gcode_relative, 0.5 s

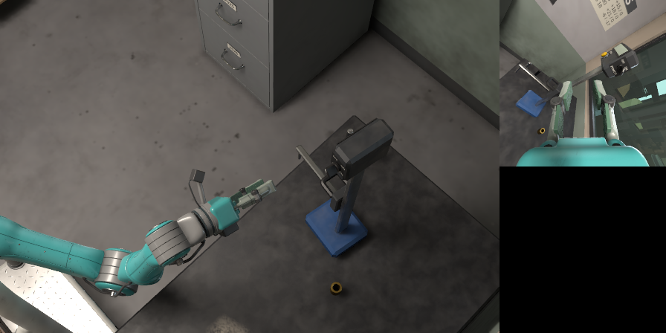R 862 -513 486, 97 -16 -16, 5 -57 82, 38. Camera 503 -908 1841, 25 31 -92, 72 -69 -3

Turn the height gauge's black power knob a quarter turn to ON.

G91 G1 X17.5 Y-70.7 Z56.3 A8.7 B-9.5 C-1.8 S37.5
